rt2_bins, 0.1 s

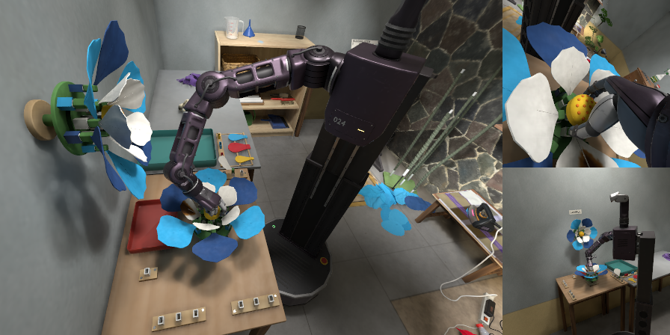R 423 -261 145, 0 -1 -100, -45 90 -1, 60, tips 13 3 104, 20 76 105, 5 76 105, -8 34 55, -18 33 50. Base. Camera 742 70 809, -61 -37 -70, -60 80 10

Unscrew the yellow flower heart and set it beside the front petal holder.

0 128 128 128 129 128 88 62 128 128 128 128 128 128 128 128 128 128 128 128 128 128 128 128 128 128
